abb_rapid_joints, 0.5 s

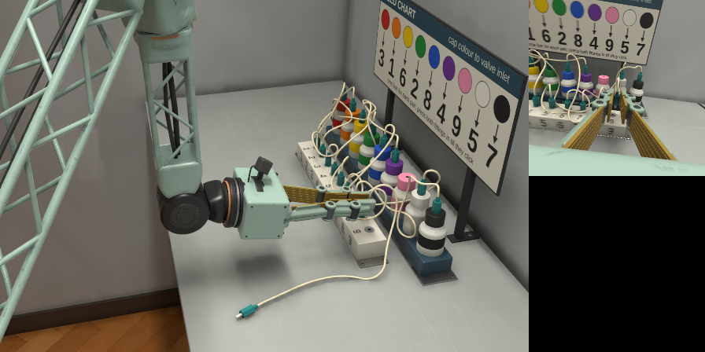R joints 39 45 134 -129 79 -1, 455 -671 965, 0 -98 -18, -100 0 0, 14. Torso joints 37. Base. Camera -421 -276 1630, 82 -20 -54, -24 -97 -1
MoveAbsJ [38.6,44.6,134.2,-128.5,78.8,-0.7], vmax, fine, tool0;
g_MoveTo 14.2;
Set_torso [36.8];
Set_base [0.0,0.0,0.0];

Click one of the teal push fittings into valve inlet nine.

MoveAbsJ [39.0,48.1,132.9,-129.1,82.5,0.7], vmax, fine, tool0;
g_MoveTo 0.4;
